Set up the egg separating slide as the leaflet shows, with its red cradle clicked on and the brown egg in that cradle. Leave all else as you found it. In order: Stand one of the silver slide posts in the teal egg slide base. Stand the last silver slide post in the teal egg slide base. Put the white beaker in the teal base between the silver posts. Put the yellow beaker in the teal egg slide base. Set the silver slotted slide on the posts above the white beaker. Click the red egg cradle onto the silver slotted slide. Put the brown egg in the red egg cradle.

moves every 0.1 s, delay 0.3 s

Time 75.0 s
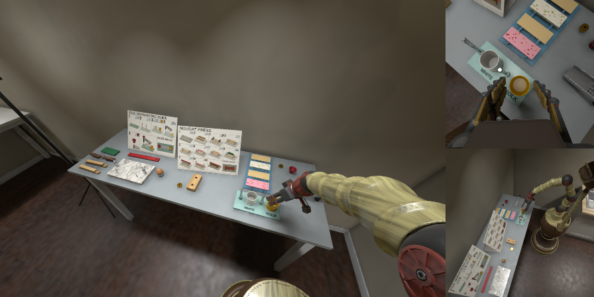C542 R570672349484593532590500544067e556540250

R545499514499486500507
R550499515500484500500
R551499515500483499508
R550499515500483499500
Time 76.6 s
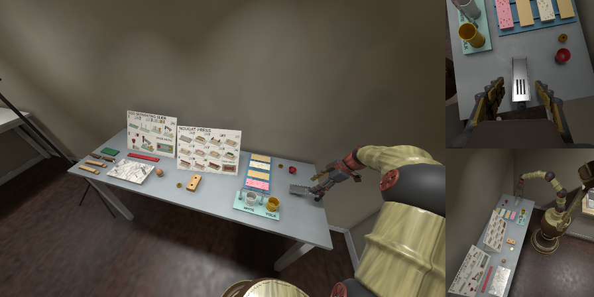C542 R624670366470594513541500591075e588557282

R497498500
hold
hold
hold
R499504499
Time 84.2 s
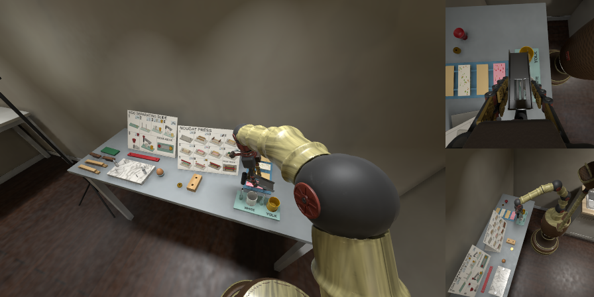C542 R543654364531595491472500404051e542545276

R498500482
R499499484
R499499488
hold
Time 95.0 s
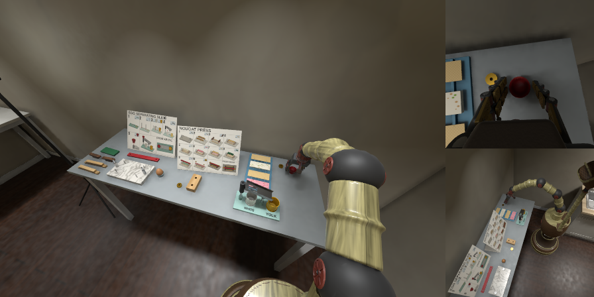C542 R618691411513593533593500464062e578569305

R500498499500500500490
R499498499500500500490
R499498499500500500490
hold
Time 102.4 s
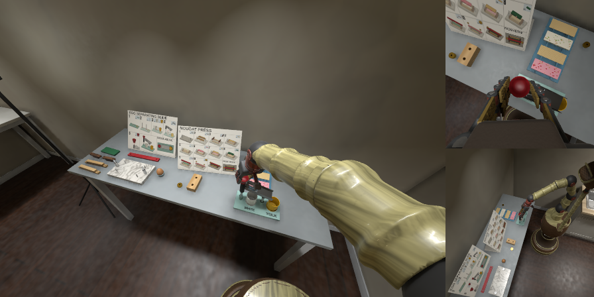C542 R527647361493593535598500519046e549536245

R501513498
R502514497
R502515497
hold
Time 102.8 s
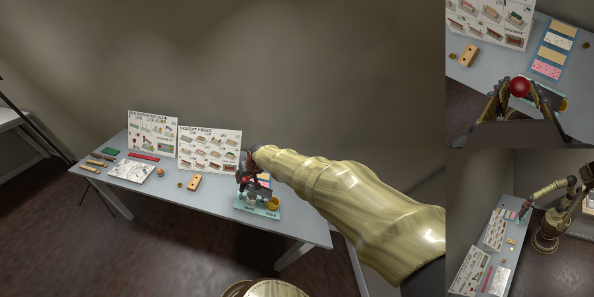C542 R527648362493593536598500519046e549536246

hold
hold
R501511496
R501508496
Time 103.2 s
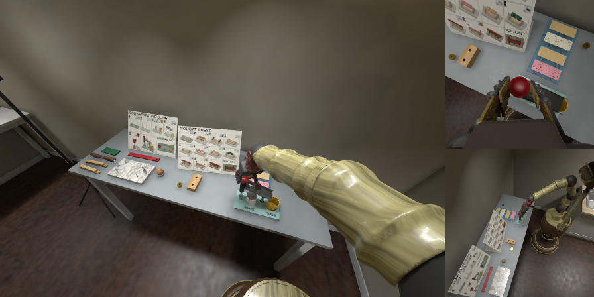C542 R527648362493593537598500519046e549536246

R501503497
R501498497
R501495498
R501493497
hold
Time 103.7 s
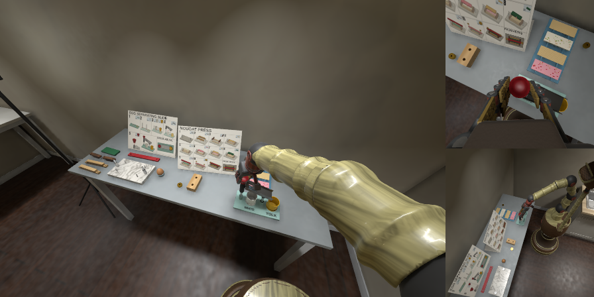C542 R527648362493593536598500519046e549536246

hold
hold
hold
R501500499
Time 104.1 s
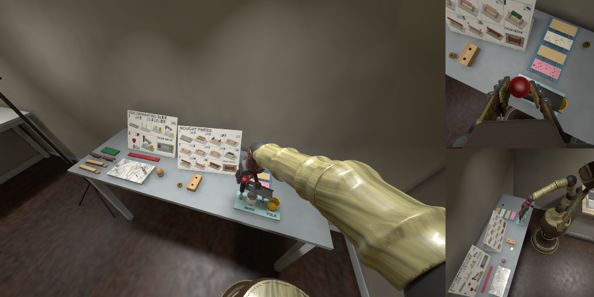C542 R527647361493594535598500519046e549536244

R501501499500500500514
hold
hold
hold
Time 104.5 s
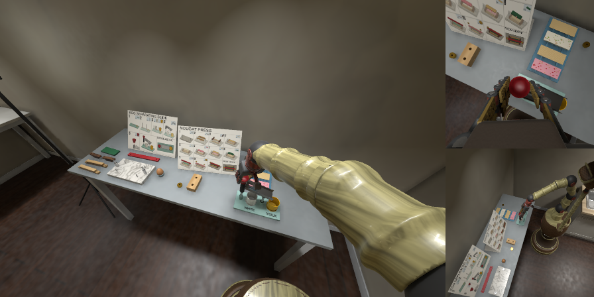C542 R527647361493594535598500519046e549536244

hold
R501499499
hold
hold
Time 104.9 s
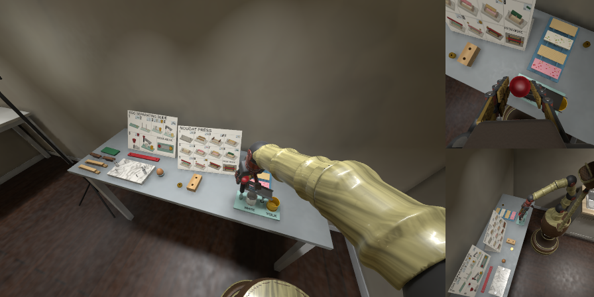C542 R527647361493594535598500519055e549536244

hold
hold
hold
R501495498
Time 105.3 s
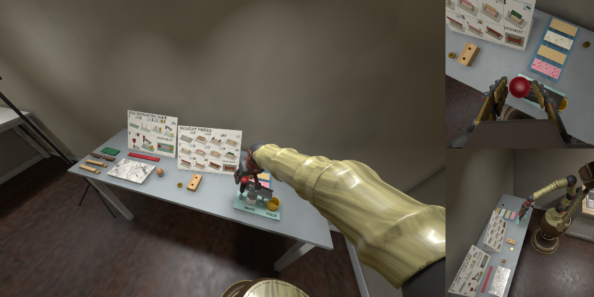C542 R527648361493594535598500519060e549536245

R501491499
R501484499
R500479499
R498476499
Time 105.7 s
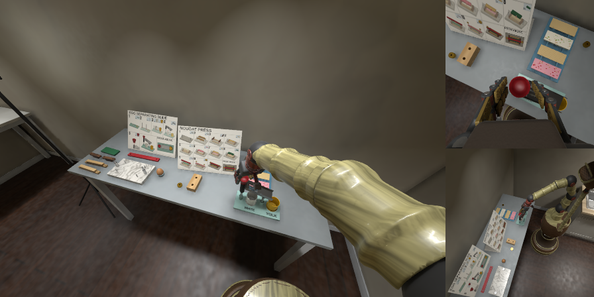C542 R527647361493594535598500519060e549536244

R495477501500499500500
R485483505501497500500
R474490509501495500500
R461495513501493501500
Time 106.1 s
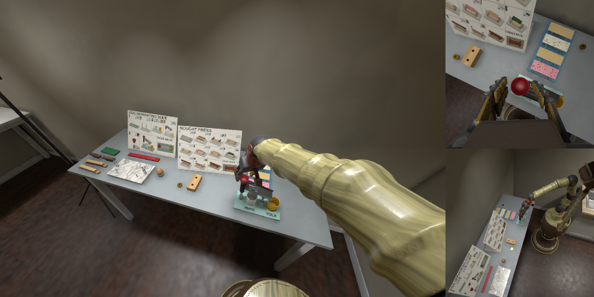C542 R527640361493594535598500519060e549535242

R452497516501491501503
R447498517501490501500
R446499517502490501500
R446499517502491501500
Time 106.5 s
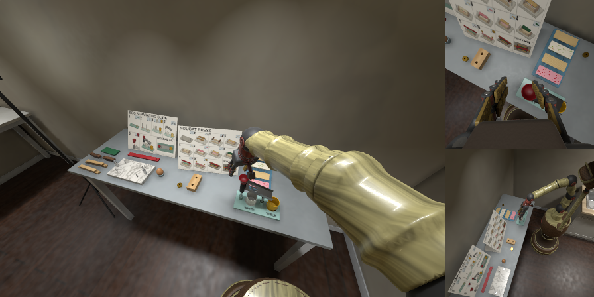C542 R517636365491593535597500525060e548535245

R446500517502491501504
R446500518502492502500
R446502518502492502500
R446502518501493502500
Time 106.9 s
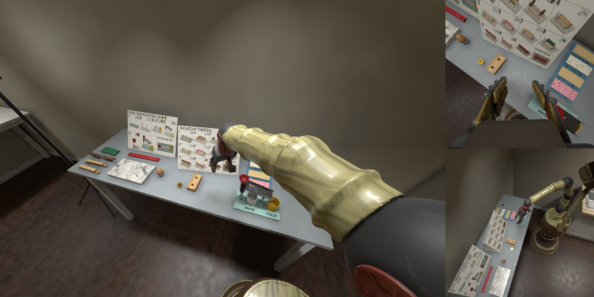C542 R495636372487593535593499537063e542537256

R445503518501493501500
R446505518502493502500
R446507518502493502500
R447508518502494502500
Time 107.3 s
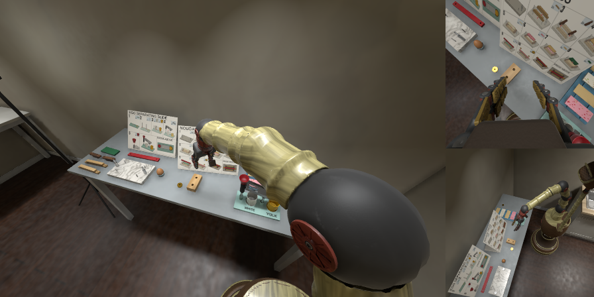C542 R473637379482592535588500547064e533541267

R447509518502494502503
R448512517502495502500
R449514517502495502500
R449516517502495502500
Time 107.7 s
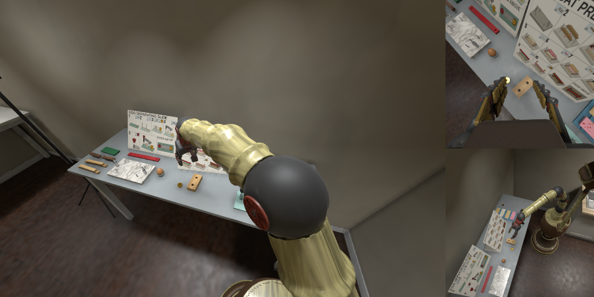C542 R451640387478592534584500554064e522548278

R450519517502495502500
R451522516502496502500
R454525516502496502500
R458531514502497502500
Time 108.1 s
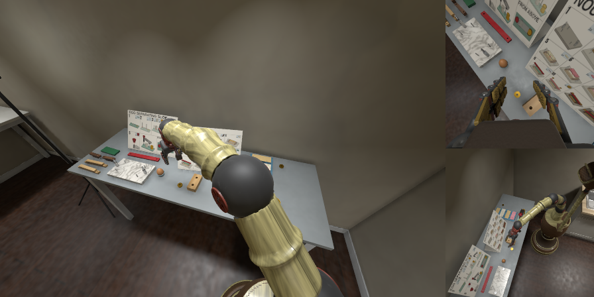C542 R430646394475591534580500560067e510558289

R463535513502497502500
R470536510
R477533508502498502500
R486525504
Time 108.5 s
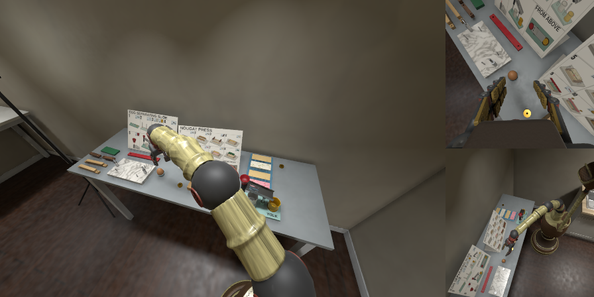C542 R411657401472590533577500564067e498573298

R494517502
R499506500
R501501499
hold
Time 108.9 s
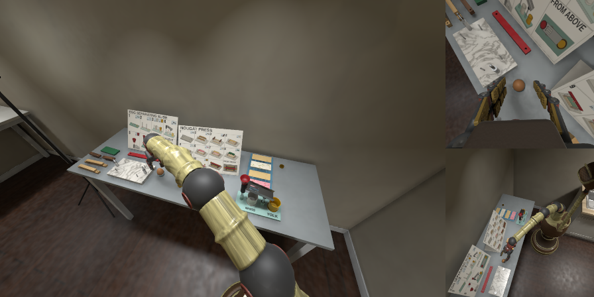C542 R401671404470589534575500566067e491585303

hold
hold
R501503499500500500497
R501509498500500500493
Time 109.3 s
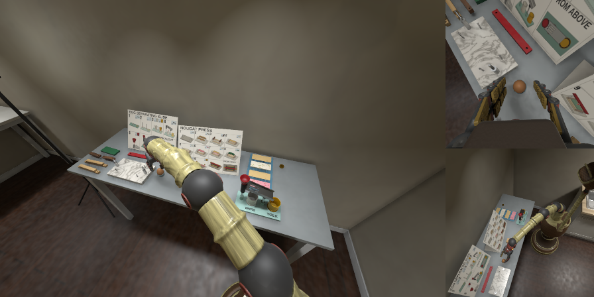C542 R400673405470589534575500566067e490586304

R501520497
R501526497500500500491
R502528496
R502523497
R501513498
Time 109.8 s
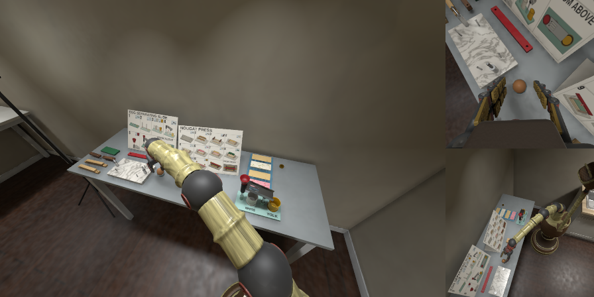C542 R400677404470589534575500566067e489588304

R501505498
R501500498
R501499498
hold
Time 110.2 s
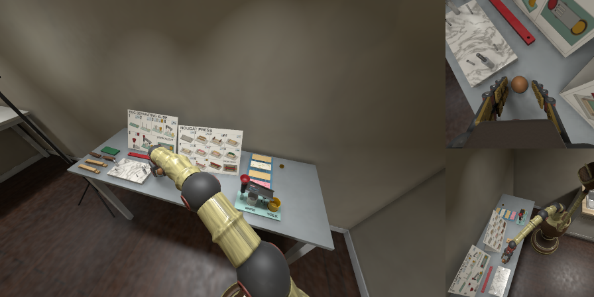C542 R400687404470589534575500566058e488592305

R501498499500499500480
hold
hold
hold
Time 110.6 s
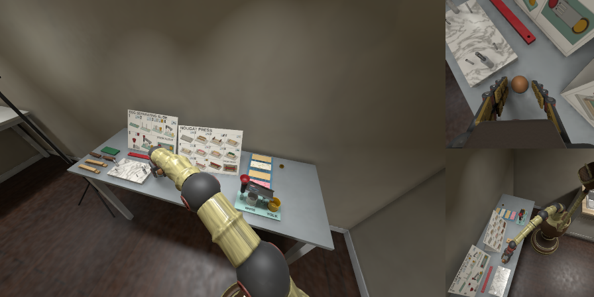C542 R400689404470589534575500566058e488592305

hold
hold
hold
hold
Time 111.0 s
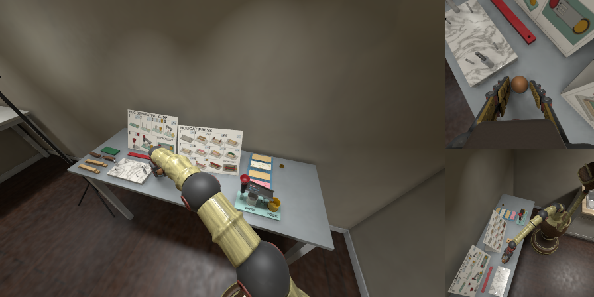C542 R400689404469589534574500567045e488592305

R501498498500500500497
hold
hold
R501498499
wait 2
R501495499
R501490499
R501482498
R502475498
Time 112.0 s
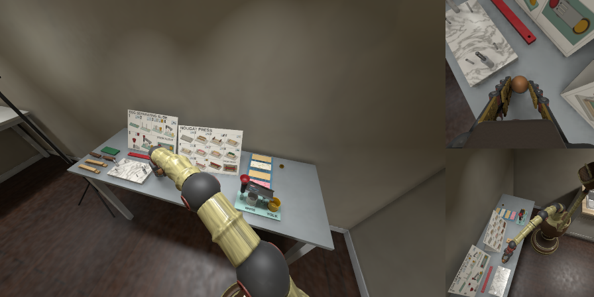C542 R400689404470589534574500567040e488592305

R505466497
R508459496500501500500
R513453494
R519452492500502500500
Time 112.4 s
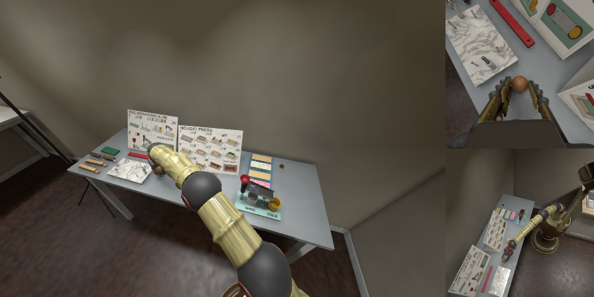C542 R400682404469589534574500567040e489590304

R527453490500502500500
R532456488500502500500
R537460485500502500500
R540464484500503499500
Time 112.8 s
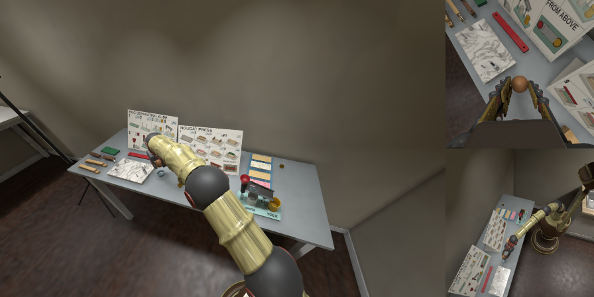C542 R406664402470589535576500565040e494579300

R544469483499504499500
R546472483499504499500
R548475482499504500500
R550476481500504500500
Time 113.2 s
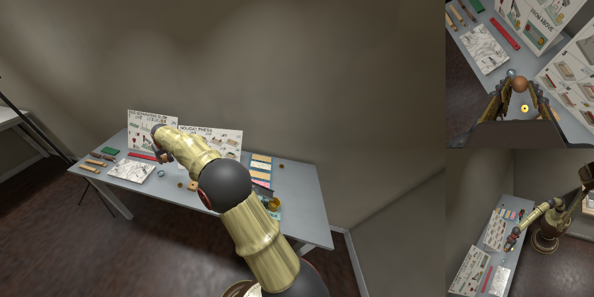C542 R421649396471589536578500563040e504564292

R551479480500505499500
R552482480500505499500
R552485480499505499500
R553486481499506499500
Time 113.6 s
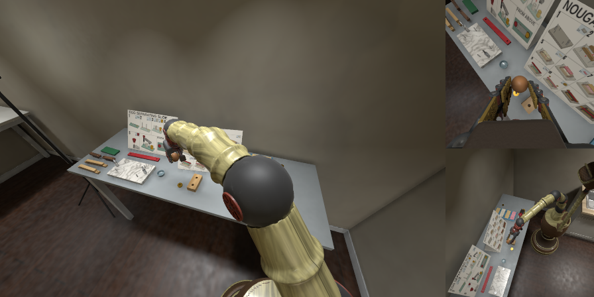C542 R437641391472589537581501559040e516552282

R554488480499506499500
R554490480500506499500
R555491479500507500500
R554493480499507500500
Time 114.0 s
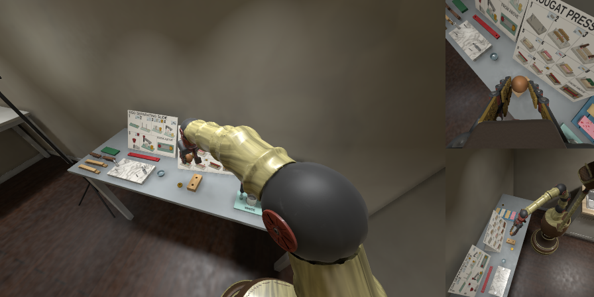C542 R460634382476589539586500552040e528543271

R550495481499507499500
R545496483499506499500
R541497485500506499500
R540497485500506499500
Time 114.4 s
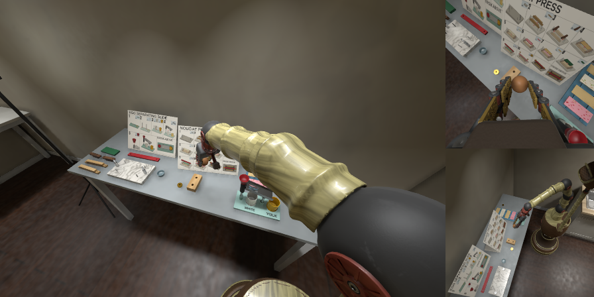C542 R481632375479589541590501544040e539538258

R543499484500507499500
R546500483499508499500
R550501481499509499500
R551502481500510499500
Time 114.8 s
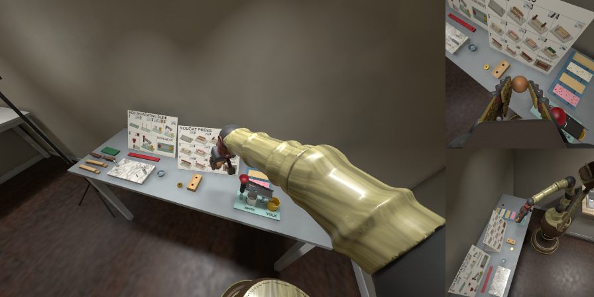C542 R498631369483589543593500537040e545536248

R548504482500509500500
R541505485500508500500
R529505489499506499500
R518504493499504499500
